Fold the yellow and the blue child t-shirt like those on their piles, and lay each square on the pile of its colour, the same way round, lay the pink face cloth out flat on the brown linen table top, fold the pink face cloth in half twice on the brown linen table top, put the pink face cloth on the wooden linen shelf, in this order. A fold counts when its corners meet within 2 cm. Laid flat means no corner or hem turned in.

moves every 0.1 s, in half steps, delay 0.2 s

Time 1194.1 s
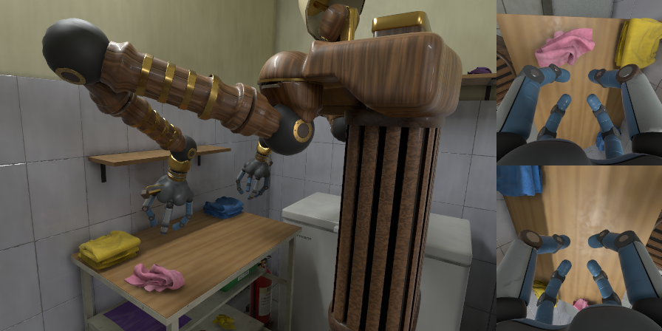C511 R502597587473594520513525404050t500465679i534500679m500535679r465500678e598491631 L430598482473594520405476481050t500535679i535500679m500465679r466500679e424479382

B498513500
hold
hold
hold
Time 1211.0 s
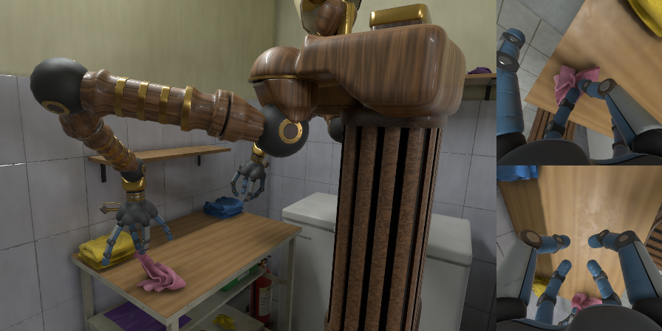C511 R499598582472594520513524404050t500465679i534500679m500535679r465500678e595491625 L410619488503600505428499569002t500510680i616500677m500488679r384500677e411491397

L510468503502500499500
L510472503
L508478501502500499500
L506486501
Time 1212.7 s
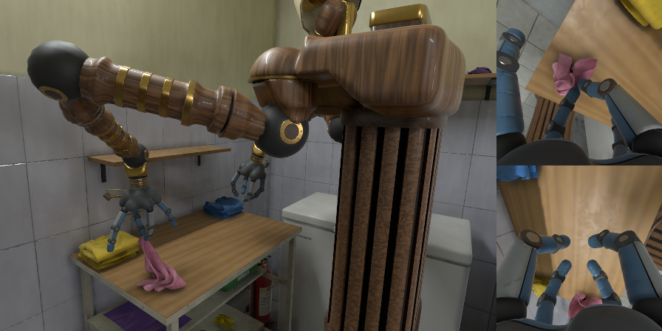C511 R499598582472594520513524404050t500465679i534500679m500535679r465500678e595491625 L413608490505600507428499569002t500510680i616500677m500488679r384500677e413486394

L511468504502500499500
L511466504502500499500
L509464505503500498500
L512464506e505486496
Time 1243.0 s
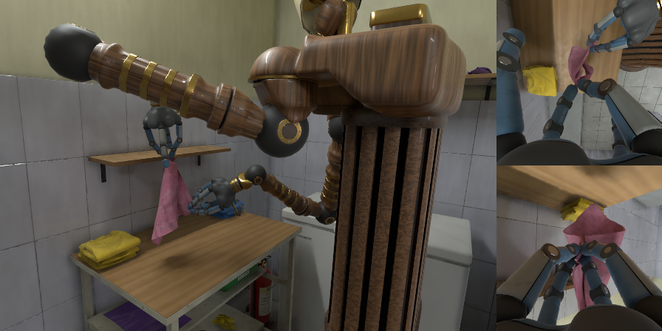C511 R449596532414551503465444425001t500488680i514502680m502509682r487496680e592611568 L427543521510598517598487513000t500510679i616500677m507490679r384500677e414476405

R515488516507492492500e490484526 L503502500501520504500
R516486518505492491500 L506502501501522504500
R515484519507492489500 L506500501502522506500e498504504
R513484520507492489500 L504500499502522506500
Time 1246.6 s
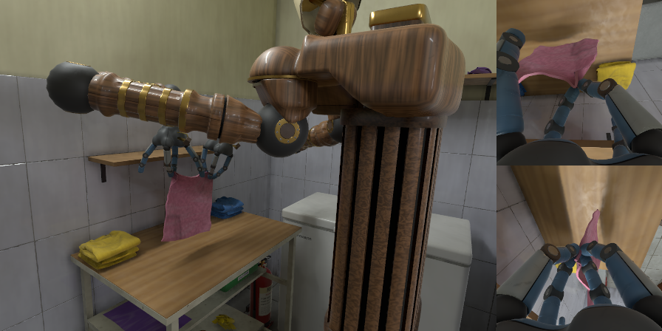C511 R461570568472596506503507400002t500488680i514502680m501509683r487495680e561535621 L429561524495599515494515401001t500510679i616500677m503489679r384500677e409493411

R503490500505492491500e484458502 L502510499498518504500
R503490500505494493500e484466500 L502510499499518506500
R503492500505494493500e487474500 L504510499499516506500
R503492500505494493500e487472500 L504510499498516504500
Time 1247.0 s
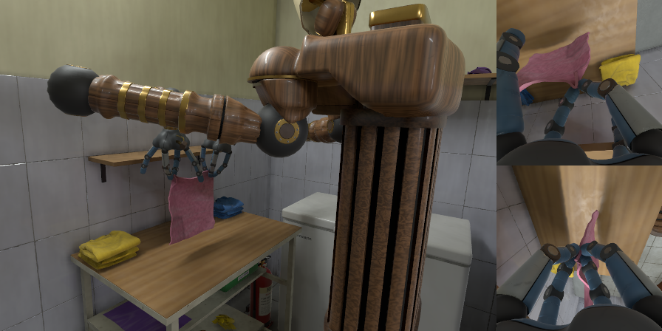C511 R461568569477597509509511401002t500488680i514502680m501509683r487495680e558526622 L428564524494599514480513403001t500510679i616500677m502489679r384500677e409494412

R502492499505496493500e487468500 L504510499500516503500
R502494499505496493500e486464498 L502508499500514503500
R502494499503496495500e493464501 L500506497500510503500
L503504498500506503500
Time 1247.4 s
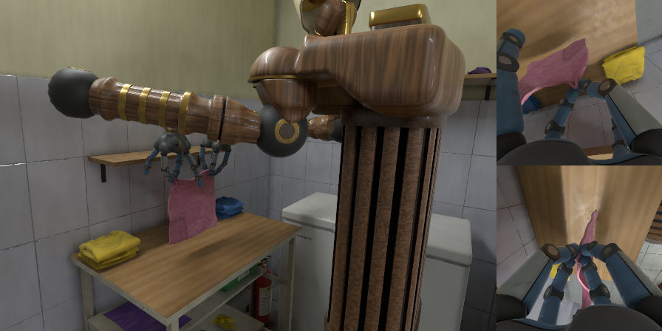C511 R461567569482598512514514402002t500488680i514502680m501509683r487495680e556518622 L429566524493599514468512406001t500510679i616500677m502489679r384500677e409495413

hold
hold
hold
hold
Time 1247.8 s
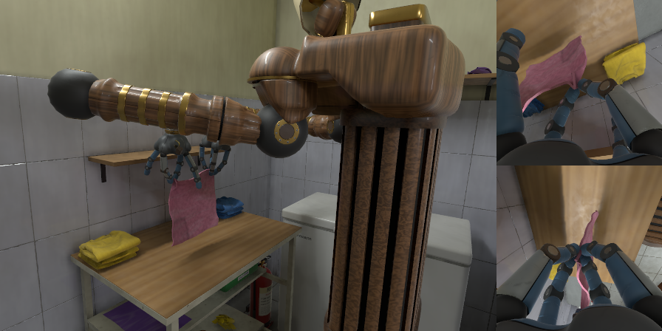C511 R461567569483598512515515402002t500488680i514502680m501509683r487495680e556516622 L429567524492599514465511407001t500510679i616500677m502489679r384500677e409495413

hold
hold
hold
hold
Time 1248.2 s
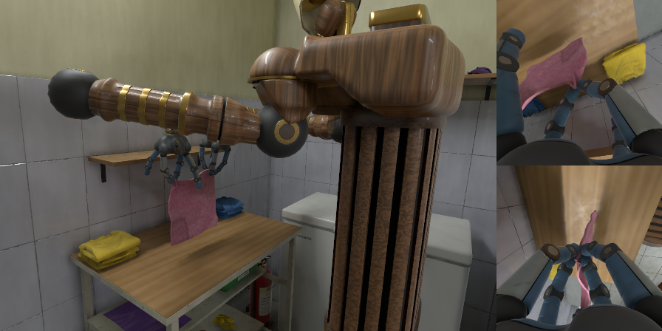C511 R461567569483598512515514402002t500488680i514502680m501509683r487495680e556516622 L429567524492599514465511407001t500510679i616500677m502489679r384500677e409495413

hold
hold
hold
R500506500 L500506500500502500500
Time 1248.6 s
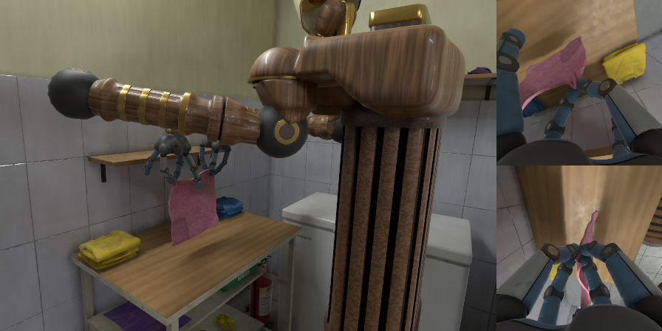C511 R461567569483598512515514402002t500488680i514502680m501509683r487495680e556516622 L429567524492599514465511407001t500510679i616500677m502489679r384500677e409495413

R498514501 L498514501500502503500
R497518502501498502500 L497520502500502503500
R495520504 L495520504500504503500
R497522505501500502500 L492522503499504506500
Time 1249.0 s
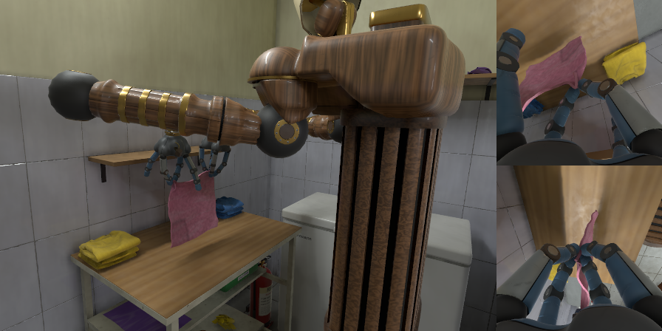C511 R460570570483598512515515402002t500488680i514502680m501509683r487495680e556517622 L428570525492599514464510407001t500510679i616500677m502489679r384500677e408497414

R494522505 L492524503499504506500
R491522507502500503500 L492524506501506504500
R489522509 L489522509501506504500
R487520510 L489520509499504506500e498508514
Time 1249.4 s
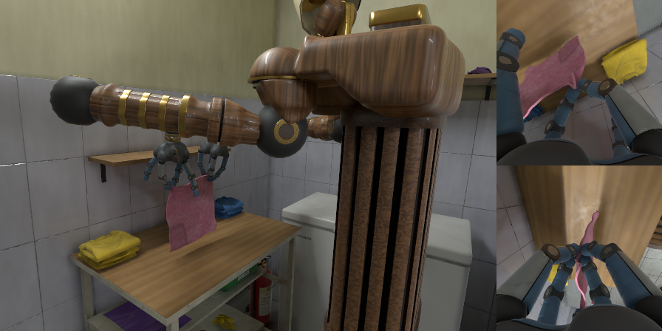C511 R458575571481597513515516402002t500488680i514502680m501509683r487495680e556521622 L426575526489598514460509409001t500510679i616500677m502489679r384500677e408500415

R487518510501500502500 L487518510501504507500e500502516
R486516511502500503500 L485516510
R486514511502500503500 L485514510501502504500
R483512511 L483512511
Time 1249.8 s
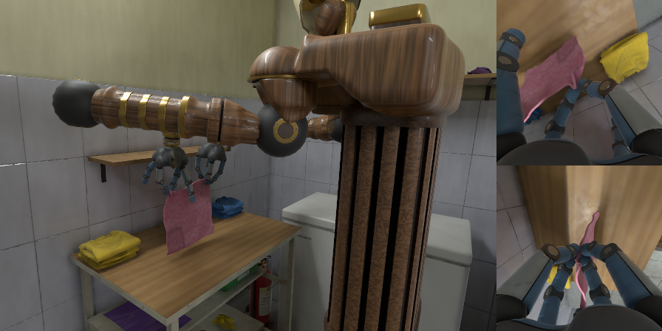C511 R455580574480597514515517403002t500488680i514502680m501509683r487495680e555523621 L422580528486598514457507410001t500510679i616500677m502489679r384500677e408501417

R482512512502500503500 L483512514502500503500
R482510512e489502496 L481510515
R482506512e490498497 L482508512
R483504514502500503500 L482506512501500502500
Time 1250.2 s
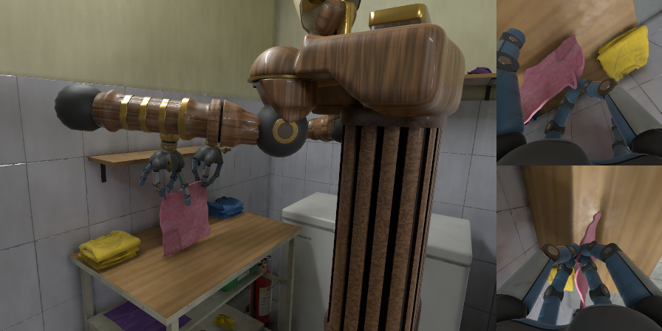C511 R451583577479597515515518403002t500488680i514502680m501509683r487495680e554524621 L418583532484598515456507410001t500510679i616500677m502489679r384500677e408503419

R483504514 L483504511502500503500
R486502511 L485502510
R489502509 L487500510
R494500502 L494498505501500502500
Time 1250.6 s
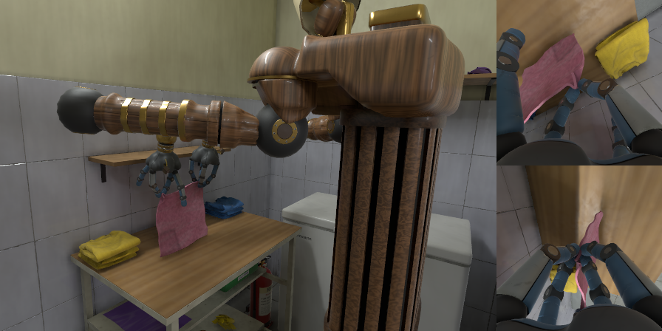C511 R446584580478596516515519403002t500488680i514502680m501509683r487495680e552524620 L414584534483597516456507410001t500510679i616500677m502489679r384500677e408505421

R499500498 L500500500
R505504496501500502500 L505506496e500504503
R508512494 L508512494e500504503
R509518493 L509516493
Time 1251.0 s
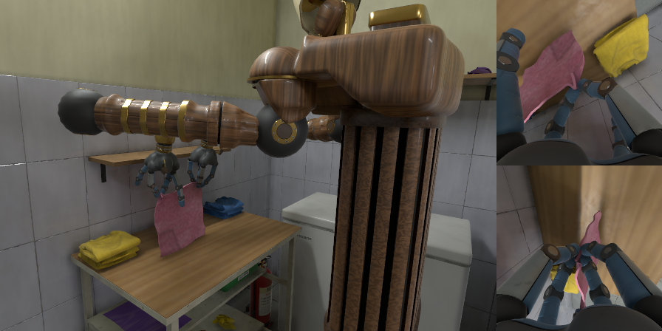C511 R445585581478596516514520403002t500488680i514502680m501509683r487495680e552524620 L413585535482597517456507410001t500510679i616500677m502489679r384500677e408505421

R512520493501500502500 L512520493
R515518490 L515518490
R518516488 L517516486
R520516487501500502500 L519516485499500498500
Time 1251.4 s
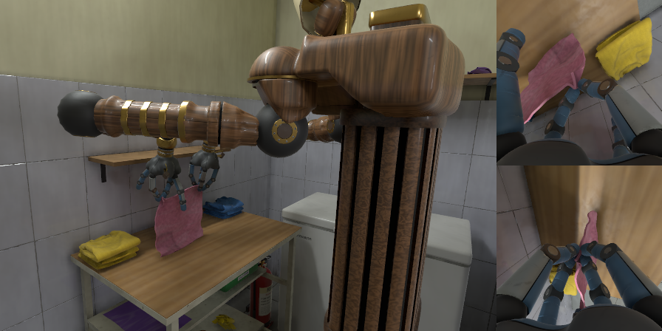C511 R448589579477596517514520403002t500488680i514502680m501509683r487495680e554527620 L415589534482597517456507410001t500510679i616500677m502489679r384500677e407507420

R520518487 L519518485
R520518484 L519518485
R520520484 L520520484
R520522484501500502500 L523522484e499510496
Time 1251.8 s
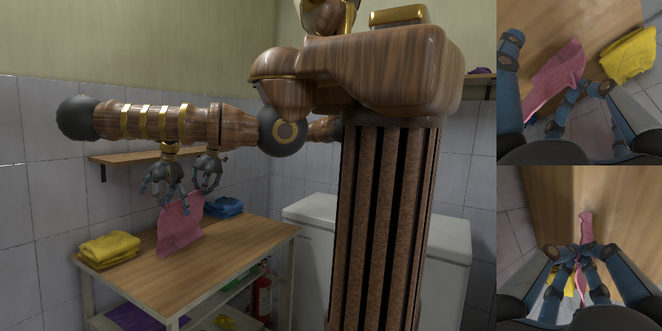C511 R452593576476596517514521403002t500488680i514502680m501509683r487495680e556530620 L419593531483597516456507410001t500510679i616500677m502489679r384500677e407509419

R522520485 L523522484e500510500
R523520484 L523520484e499514498
R525524483 L523522484e499516496
R524524481501500502500e511514501 L523522484e499516498
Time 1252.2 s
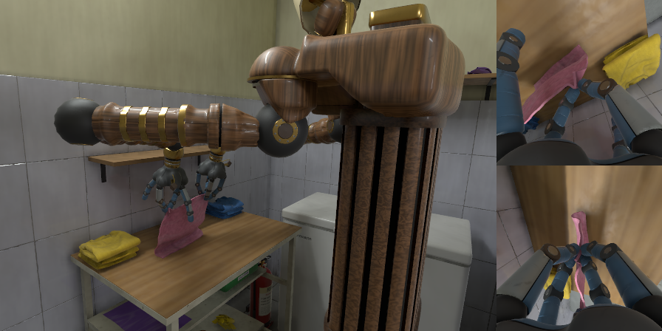C511 R456598573476595518514521403002t500488680i514502680m501509683r487495680e559534621 L423599528483597516456507410001t500510679i616500677m502489679r384500677e407512417

R524524481 L524524481499500498500e500518497
R525522483501500502500 L525524480e500514497
R526524482 L526526482
R526526482 L525524483
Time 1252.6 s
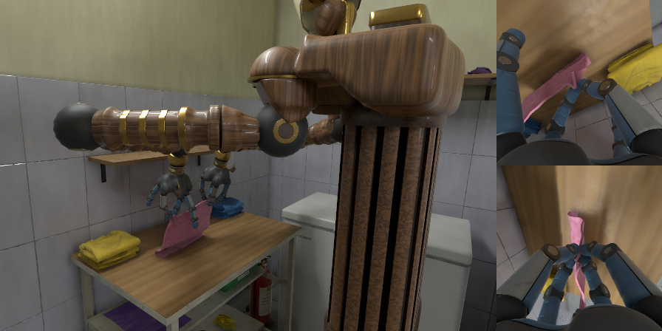C511 R461604569475595518514522403002t500488680i514502680m501509683r487495680e561537621 L428604524484597516456507410001t500510679i616500677m502489679r384500677e407515416

R526526482501500502500 L524524481
R526526482 L525524480
R525526480 L526526482
R525526480501500502500 L526528482
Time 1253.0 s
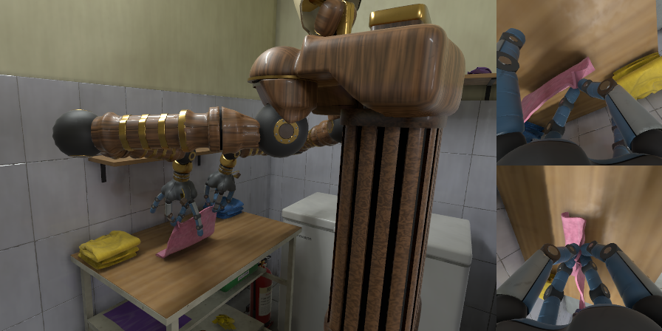C511 R467610566474595519513523404002t500488680i514502680m501509683r487495680e564541620 L434610520484597516456507410001t500510679i616500677m502489679r384500677e407518415

R525524483 L525524483
R515514490 L516514488499500498500
R506504495
hold
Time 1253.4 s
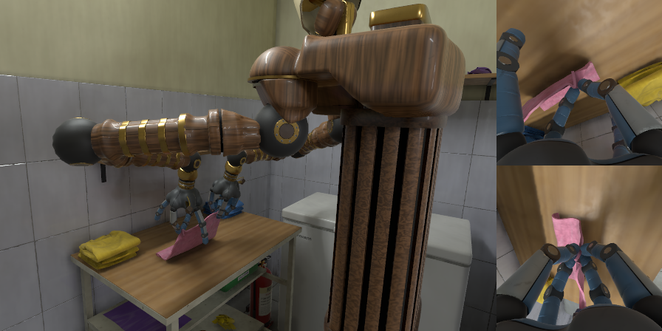C511 R471615563473594519513524404002t500488680i514502680m501509683r487495680e566545620 L438615517484597516456507410001t500510679i616500677m502489679r384500677e408522414

hold
hold
hold
hold
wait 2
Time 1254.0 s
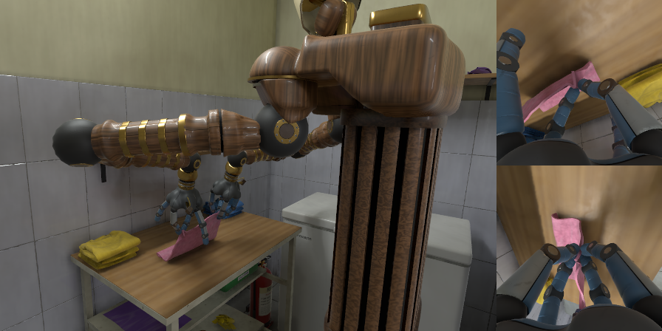C511 R471615563473594519513524404002t500488680i514502680m501509683r487495680e566545620 L438615517484598515457507410001t500510679i616500677m502489679r384500677e408522414

hold
R509500495501500502500 L509502493501500502500
R518502491 L517504486
R520504489 L519504485501500502500
R518504488 L517504486e499500496
R517506486 L514504486
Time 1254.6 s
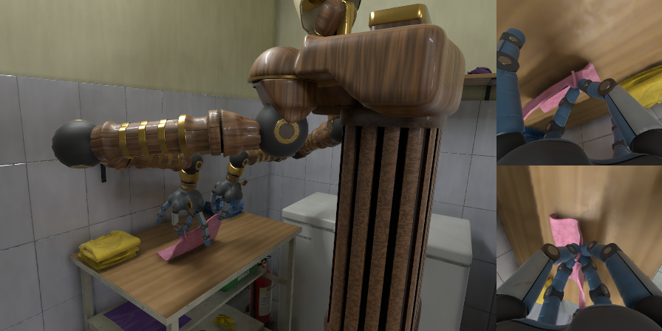C511 R474616561472594520513524404002t500488680i514502680m501509683r487495680e568546620 L441616515483597516456507410001t500510679i616500677m502489679r384500677e408523413

R517506489 L516504488
R517504489 L517506486
R516504488 L516504488
R516504488 L516504488
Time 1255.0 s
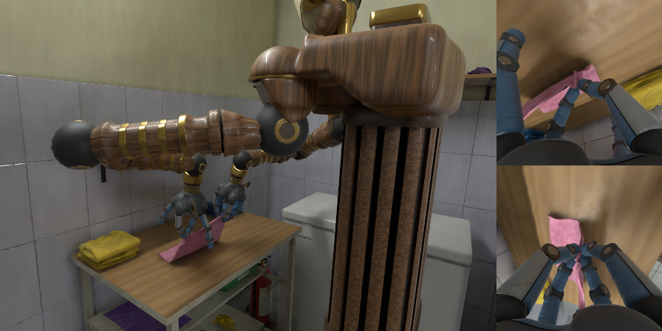C511 R477617559472594520513524404002t500488680i514502680m501509683r487495680e569547620 L444617513483597516456507410001t500510679i616500677m502489679r384500677e408524412

R517504489 L517504486
R517504489 L517504486
R517504486 L517504489
R517504486 L517506489
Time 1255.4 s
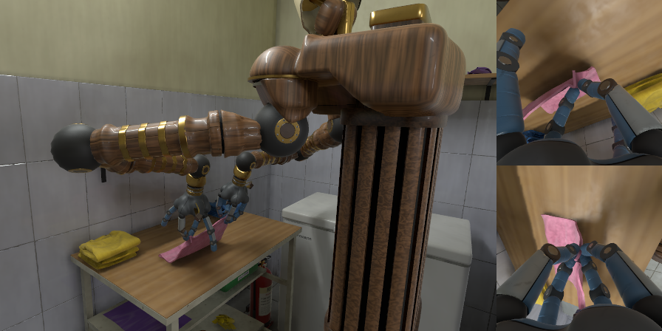C511 R480618557472594520513524404002t500488680i514502680m501509683r487495680e570548619 L447618510483597516456507410001t500510679i616500677m502489679r384500677e408525411

R515504490 L517504489
R511502494 L511502491
R505500496
hold
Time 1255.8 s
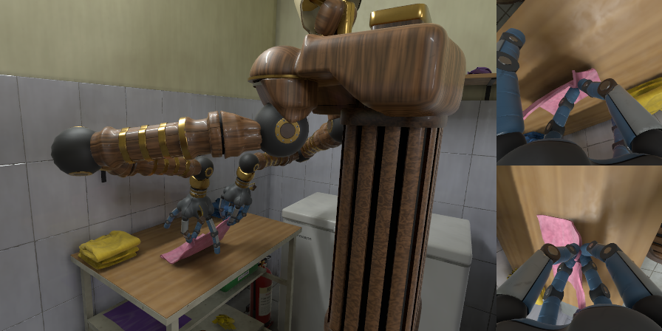C511 R483619555472594520513524404002t500488680i514502680m501509683r487495680e571549619 L450620508483597516456507410001t500510679i616500677m502489679r384500677e408527411

hold
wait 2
R506504495501500502500 L506504495
R511510491 L511508491500502500500
R514512489 L514512489
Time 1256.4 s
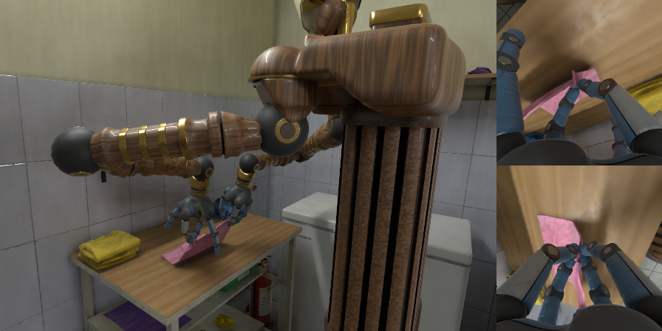C511 R483619554472594520513524404002t500488680i514502680m501509683r487495680e571550619 L450620508483597516456507410001t500510679i616500677m502489679r384500677e408527411

R516514488501500502500 L516514488
R518516488 L516516488e501510502
R518518488 L518518488499500498500e501512502
R518520488 L520520487e502516499
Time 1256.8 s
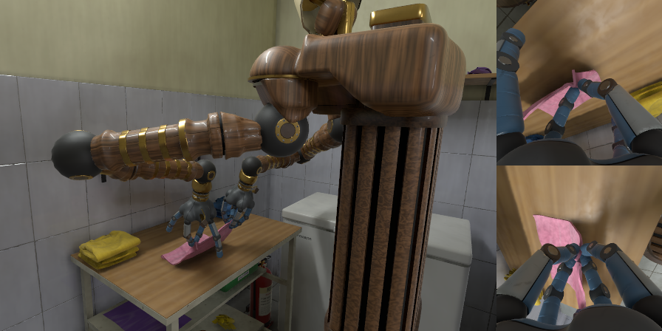C511 R486623552471594520513525404002t500488680i514502680m501509683r487495680e572552618 L453623506484597516456507411001t500510679i616500677m502489679r384500677e409530411

R517522486501500502500 L517522486e503516500
R519522485 L517522486
R520522487501500502500 L520522487
R518524488 L520524487
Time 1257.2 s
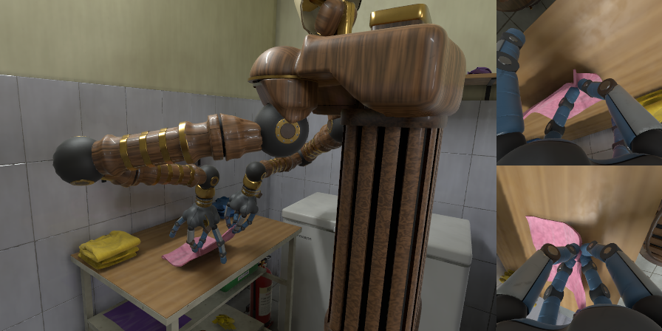C511 R490628550470593521513525404002t500488680i514502680m501509683r487495680e574556617 L457628503484598516456507411001t500510679i616500677m502489679r384500677e409533411

R516526488 L519526485
R516526488501500502500 L516526488
R517526489 L516526488
R517526489501500502500 L516524488499500498500
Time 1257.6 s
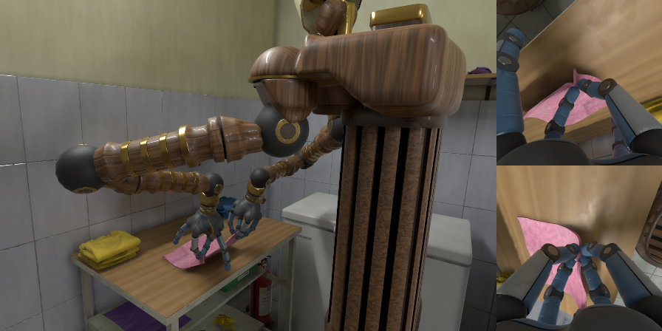C511 R493633547470593521513526404002t500488680i514502680m501509683r487495680e575559616 L461634500484598516456507411001t500510679i616500677m502489679r384500677e410538410

R515524490 L514524489
R513524490 L513524490
R511524491501500502500 L513524490
R511522491 L511522491
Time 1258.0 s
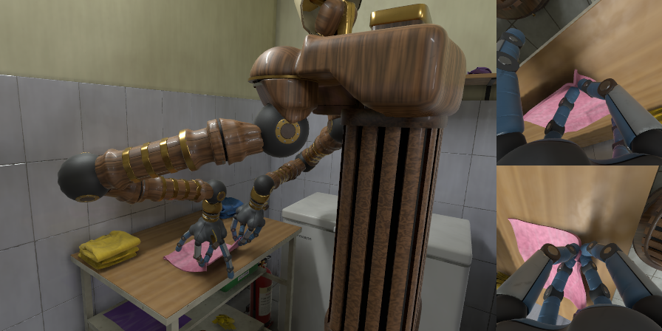C511 R497639545469592522512527404002t500488680i514502680m501509683r487495680e576562615 L463639498485598515456507411001t500510679i616500677m502489679r384500677e412543410

R511520494 L509520493
R509518495 L509520493e502510503
R506516495 L509518495e502510503
R505510496 Le501504502
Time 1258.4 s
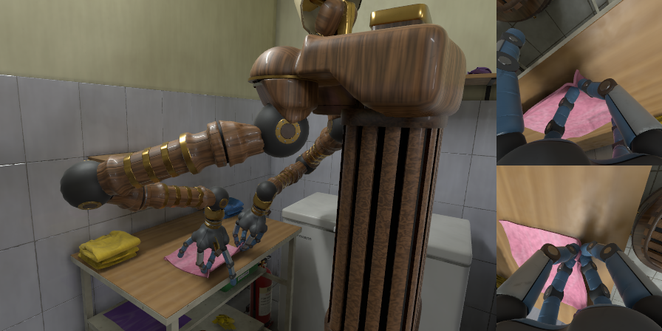C511 R499644544468592522512527405002t500488680i514502680m501509683r487495680e577564614 L466644497485598515456507411001t500510679i616500677m502489679r384500677e413546410

hold
L500500497
Rt500511494i486498493m499483491r513505493
Rt500508496i490498495m499487494r509505495
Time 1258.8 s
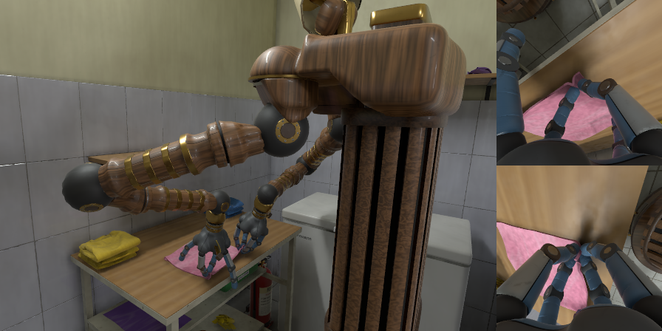C511 R499646543468592522512527405002t500488680i514502680m501509683r487495680e577565613 L466646497485598515456507411001t500510679i616500677m501489679r384500677e413547410

hold
Rt500509495i489498494m499486492r510505494
R499500498t500511494i487498493m499484491r512505493
Rt500510495i489498494m499486492r511505494
Rt500509495m499487493r510505495
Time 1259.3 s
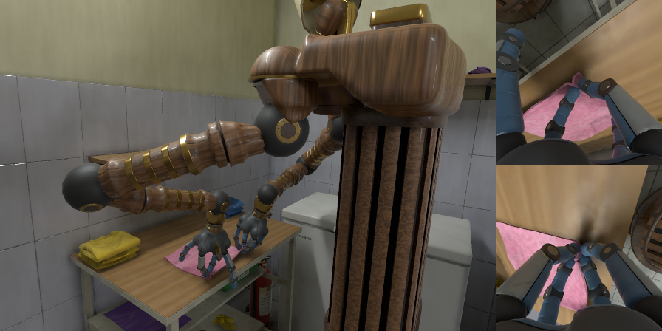C511 R499646543468592522512527405002t500488681i514502680m501509683r487495680e577565613 L466646496485598515456507411001t500510679i616500677m501489679r384500677e413547410

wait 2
R503500498t500506496i492498495m499489494r508504495 Lt500493496i503500499m499510494r497500499
R506500498t500498498i501498497m499501497r499504498 Lt500503498i514500492m499499497r487500493
R508500497t500488499i510498499m499511496r489504499 L500500497t500514499i524500486m499488499r479500488
Rt500485499i513498500m499517497r486504500 Lt500515500i519500488m499484500r474500483
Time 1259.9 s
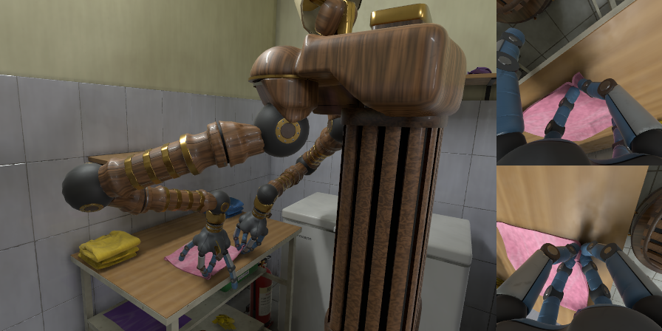C511 R499646543468592522512527405004t500487680i515502680m501510682r486496679e577565613 L466646496485598515456507411002t500510679i620500676m501489679r381500675e413547410

R505498496501500502500t500486499i513498500m499519497r485503500 L500500497t500516501i516500489m499484502
R508498497t500493500i507499501m500512500r491501501 Lt500508500i505500495r490500492
R508498497t500498500i503500500m500505500r497500500 Lt500504500m500496500
R506498498 L500500497i505500496m500499500
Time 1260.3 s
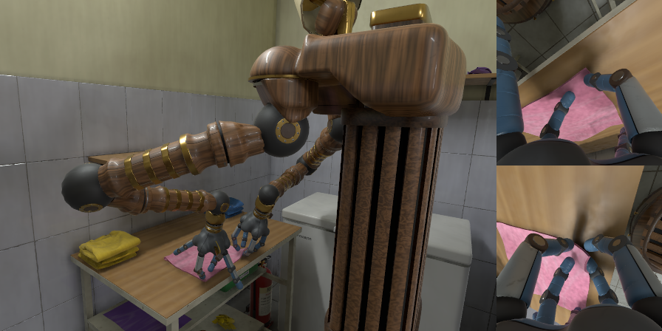C511 R500646543468592523512528405037t500472678i527500679m500528678r472500679e578565613 L466647496485598515456507411035t500527678i639500664m500473679r355500659e413547410

R505498496t500501500m500499500r501500500 Li504500497r499500499
R506498495
R508500497 Li505500496
R506500498 L500500497t500500501i504500496
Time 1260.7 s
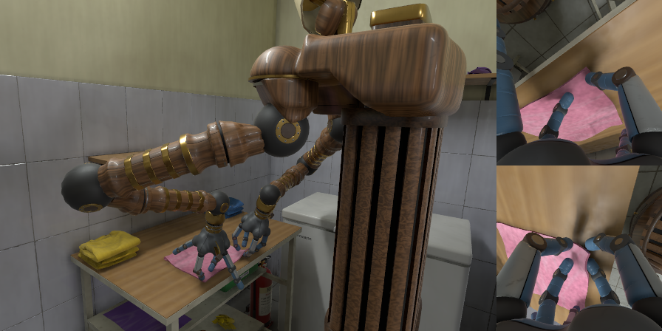C511 R501646542468592523512528405036t500472679i528500679m500528678r472500679e578565613 L466647496485598515456507411037t500528678i642500662m500472679r354500658e413547409

R506498498
R508496497 L500498497i504500496
R506490498 L500492497
R503484500 L499484498
